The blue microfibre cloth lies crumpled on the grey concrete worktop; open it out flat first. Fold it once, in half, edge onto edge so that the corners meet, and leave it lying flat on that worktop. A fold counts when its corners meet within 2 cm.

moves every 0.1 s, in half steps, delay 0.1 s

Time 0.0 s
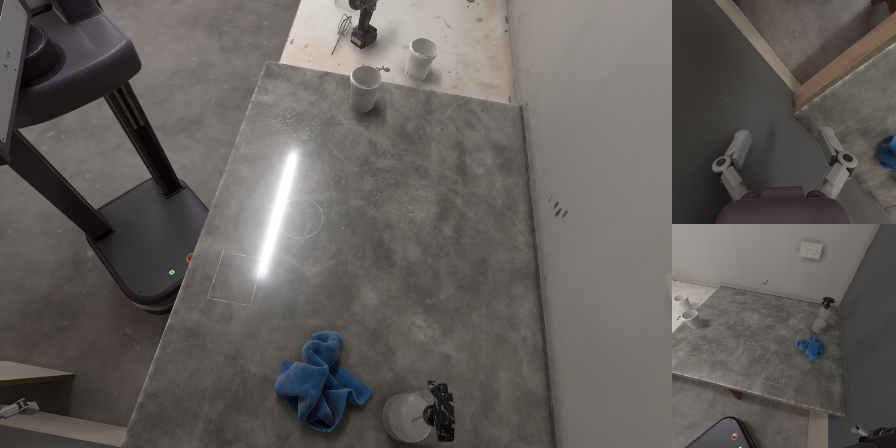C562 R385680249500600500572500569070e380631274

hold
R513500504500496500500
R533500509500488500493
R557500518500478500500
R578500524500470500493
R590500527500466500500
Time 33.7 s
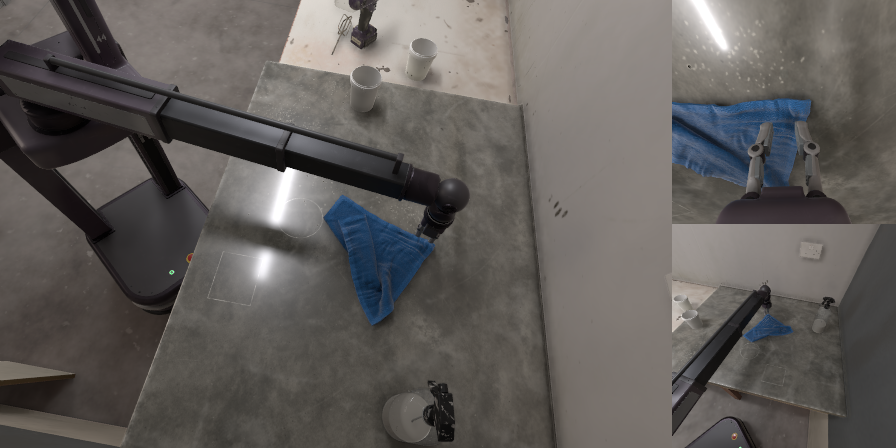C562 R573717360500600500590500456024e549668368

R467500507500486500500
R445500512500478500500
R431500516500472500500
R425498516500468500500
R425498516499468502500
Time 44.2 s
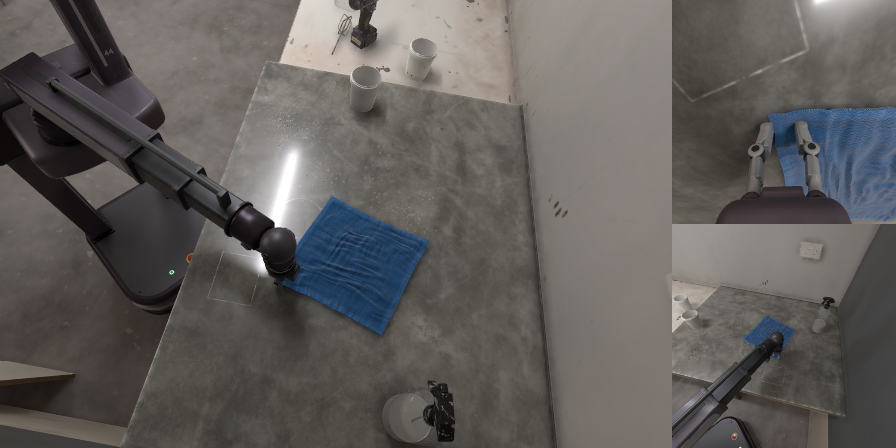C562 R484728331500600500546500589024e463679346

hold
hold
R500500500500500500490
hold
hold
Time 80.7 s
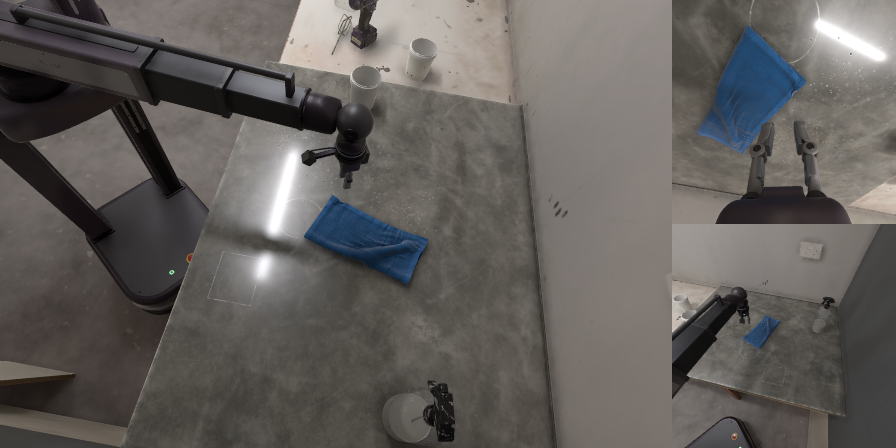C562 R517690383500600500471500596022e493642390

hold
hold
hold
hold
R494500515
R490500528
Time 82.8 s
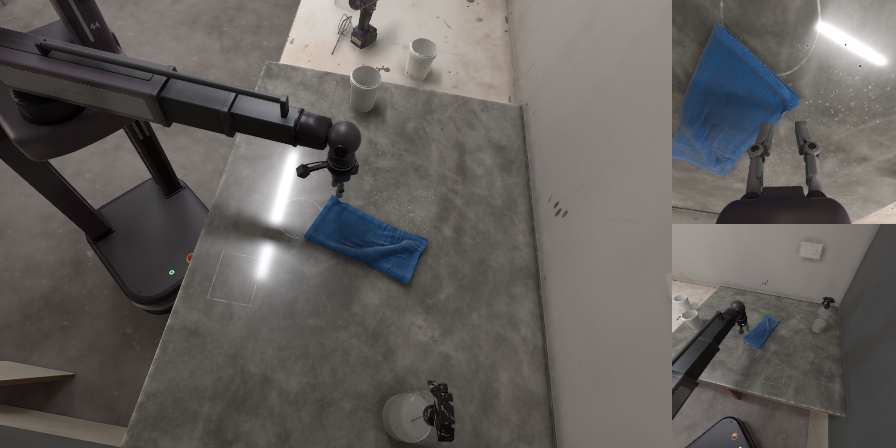C562 R515710387500600500470500595025e490661393

R500558500e502544501
R500556500e502544501
R500556500e502544501
R500548500e502544501
R500534500e502534501
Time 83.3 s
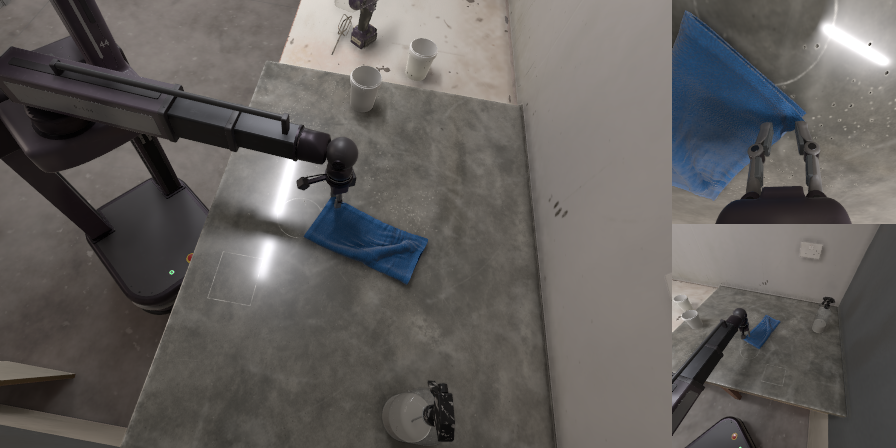C562 R515722387500600500470500595025e490673393

hold
hold
hold
hold
hold
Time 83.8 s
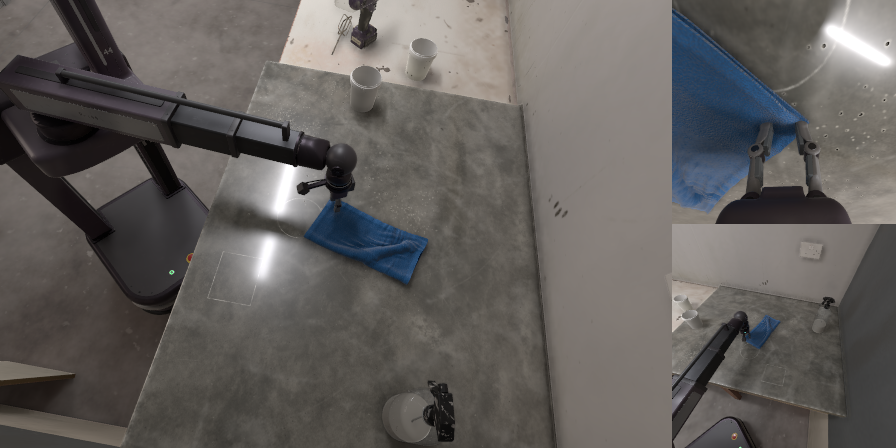C562 R515726387500600500470500595025e490678393

R500496500
R500486500e502486501
R500472500e502472501
R500458500e502462501
R500448500e502456501
R500442500e502456501
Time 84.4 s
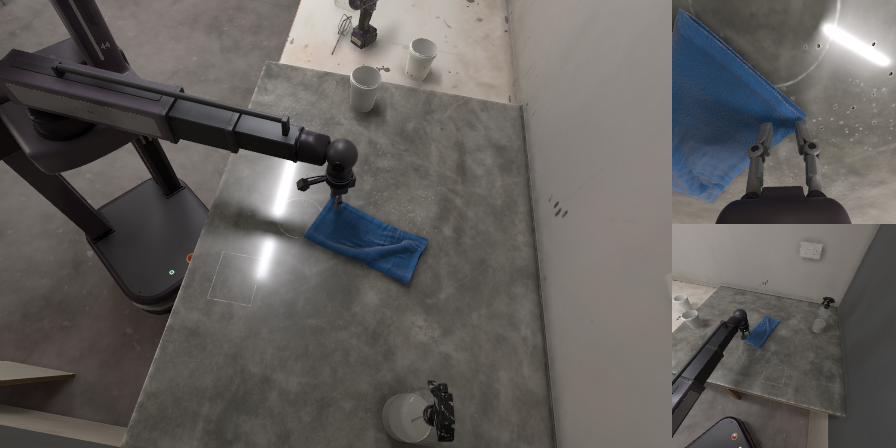C562 R515722387500600500470500595025e490672393

R500442500e502456501
R500442500e502456501
R500442500e502456501
R500444500e502456501
R500444500e502456501
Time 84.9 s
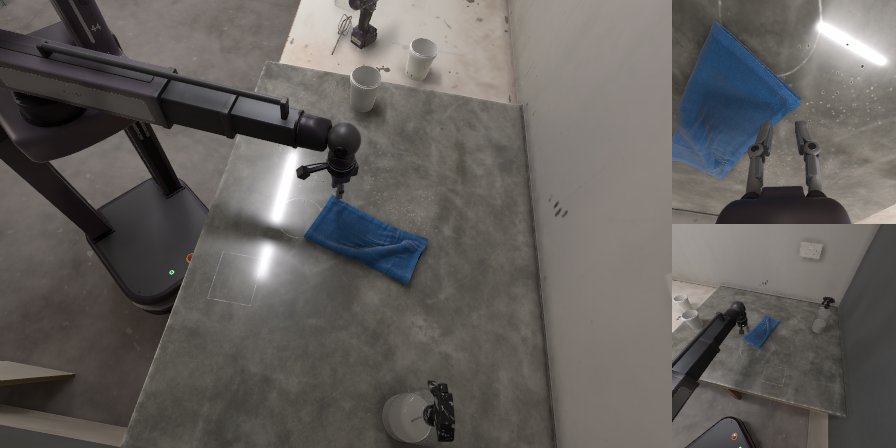C562 R515708387500600500470500595025e490659393

R500444500e502456501
R500448500e502456501
R500460500e502460501
R500478500e502478501
hold
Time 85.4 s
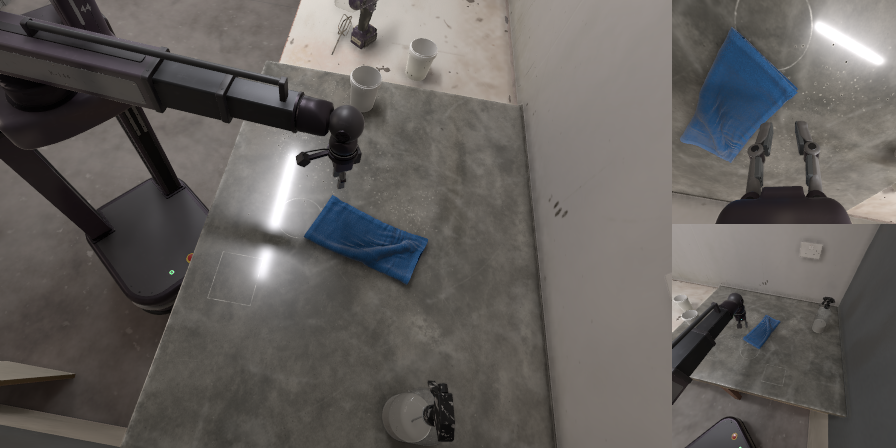C562 R515696387500600500470500595025e490647393

hold
hold
hold
hold
hold
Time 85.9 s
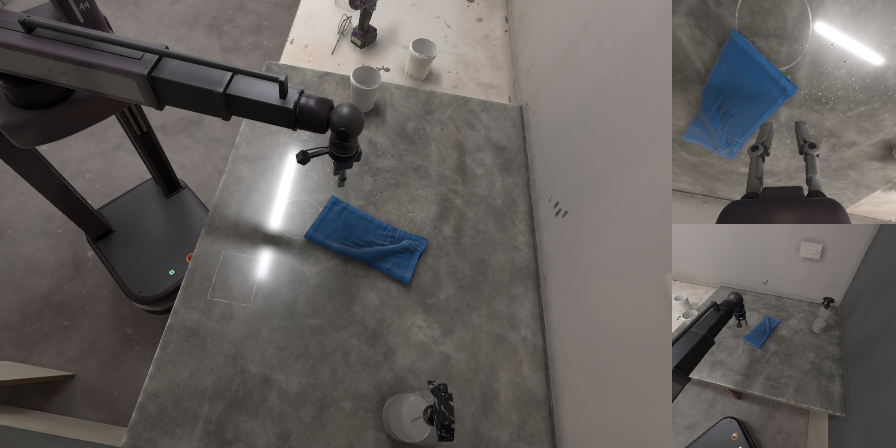C562 R515696387500600500470500595025e490647393

hold
hold
hold
hold
hold
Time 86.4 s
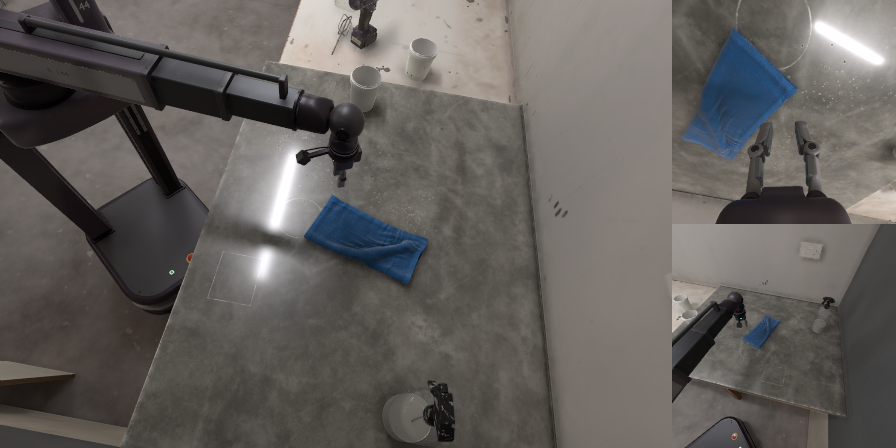C562 R515696387500600500470500595025e490647393

done
